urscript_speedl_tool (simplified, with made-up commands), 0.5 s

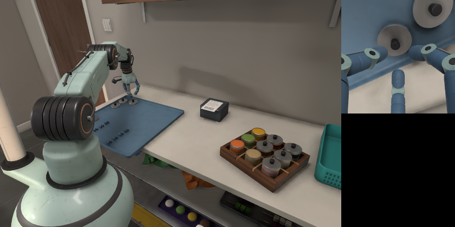R -276 534 1220, 0 99 12, 3 -12 99, 31, tips 0 -23 146, 20 12 147, -20 12 147. Base. Camera 605, -3 49 87, 100 6 0

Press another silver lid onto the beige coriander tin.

speedl(in_tool([0.000, -0.005, 0.038, 0.00, 0.00, 0.00]), a=5)
rq_move(219)
set_thumb([0.000, 0.008, 0.000])
set_index([-0.010, -0.006, -0.001])
set_middle([0.010, -0.006, 0.000])
set_base([0.000, 0.000, 0.000])
